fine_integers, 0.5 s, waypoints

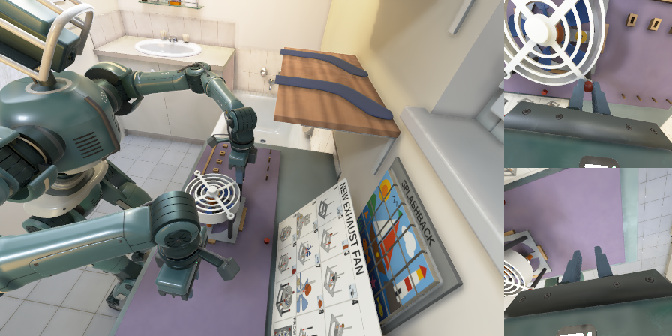R 507 -344 184, 0 0 -100, -2 -100 0, 25. L 542 19 138, 2 -1 -100, 9 100 -1, 15. Base. Camera 622 -532 675, -6 75 -66, 99 15 7
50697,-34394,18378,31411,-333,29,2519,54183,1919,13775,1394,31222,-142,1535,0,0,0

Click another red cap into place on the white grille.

50933,-34407,18267,31436,-424,12,2519,54197,1930,13778,1394,31341,23,48,-21,24,0
